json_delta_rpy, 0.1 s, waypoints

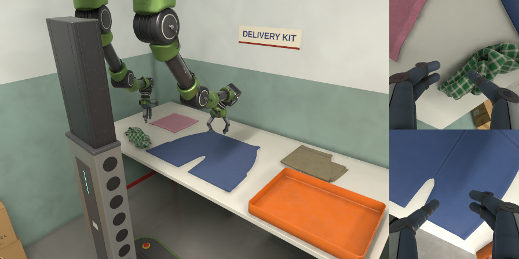R 572 -80 973, 0 0 -100, 72 -69 0, 50, tips 0 -34 146, 12 33 147, -12 33 147. L 469 454 921, 0 0 -100, -77 -64 0, 45, tips 0 31 144, 12 -31 146, -12 -31 146. Base. Camera -572 -1073 1704, 63 65 -43, 71 -70 -2

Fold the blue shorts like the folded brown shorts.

{"right": {"position": {"x": 1.5, "y": -9.9, "z": 0.0}, "rotation": {"roll": 0.0, "pitch": 0.1, "yaw": -11.2}, "grip": 0.22, "thumb": {"thumb_x": 0.0, "thumb_y": 8.8, "thumb_z": -2.1}, "index": {"index_x": 0.0, "index_y": -7.1, "index_z": -1.0}, "middle": {"middle_x": 0.0, "middle_y": -7.1, "middle_z": -1.0}}, "left": {"position": {"x": -3.4, "y": -17.7, "z": 0.0}, "rotation": {"roll": 0.0, "pitch": 0.1, "yaw": 10.3}, "grip": 0.33, "thumb": {"thumb_x": 0.0, "thumb_y": 0.1, "thumb_z": 1.0}, "index": {"index_x": 0.0, "index_y": 0.3, "index_z": 0.4}, "middle": {"middle_x": 0.0, "middle_y": 0.3, "middle_z": 0.4}}}
